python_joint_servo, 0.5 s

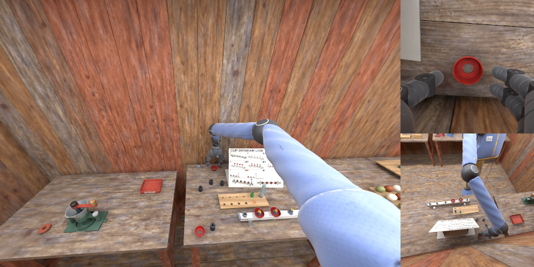R joints 85 25 -117 49 -65 15 39, 985 -353 59, 0 0 -100, 18 98 0, 75, tips 0 -50 177, 15 48 178, -15 48 178. Torso joints 890. Base. Camera 148 -27 881, 84 -20 -50, -23 -97 0
arm.servo_j([1.489, 0.431, -2.041, 0.855, -1.131, 0.255, 0.678])
arm.gripper.move(0.075)
arm.move_thumb(0.000, -0.050, 0.177)
arm.move_index(0.015, 0.048, 0.178)
arm.move_middle(-0.015, 0.048, 0.178)
torso.move(0.890)
base.move(0.000, 0.000, 0.000)

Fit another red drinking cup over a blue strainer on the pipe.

arm.servo_j([1.457, 0.421, -2.040, 0.829, -1.109, 0.250, 0.671])
arm.gripper.move(0.061)
arm.move_thumb(0.000, -0.041, 0.177)
arm.move_index(0.015, 0.040, 0.178)
arm.move_middle(-0.015, 0.040, 0.178)
